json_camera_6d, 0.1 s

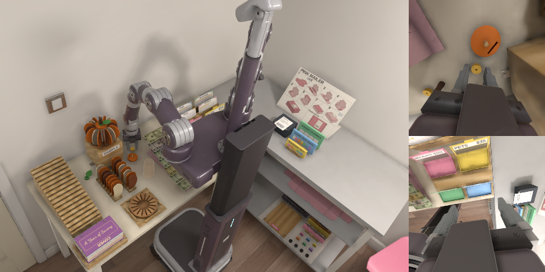R 218 -259 1785, -14 69 71, 71 -43 55, 94. L -404 61 1841, -13 69 71, -96 9 -26, 35. Base. Camera 1434, 13 -69 -71
{"right": {"position": [0.218, -0.259, 1.785], "rotation": [-0.687, -0.582, 0.435, 0.714, -0.428, 0.555], "gripper": 0.094}, "left": {"position": [-0.404, 0.061, 1.841], "rotation": [0.242, 0.717, -0.654, -0.962, 0.091, -0.257], "gripper": 0.035}, "base": [0.000, 0.000, 0.000]}

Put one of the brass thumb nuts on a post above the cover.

{"right": {"position": [0.218, -0.259, 1.785], "rotation": [-0.687, -0.583, 0.434, 0.714, -0.428, 0.555], "gripper": 0.094}, "left": {"position": [-0.404, 0.065, 1.845], "rotation": [0.242, 0.717, -0.654, -0.962, 0.090, -0.257], "gripper": 0.035}, "base": [0.000, 0.000, 0.000]}
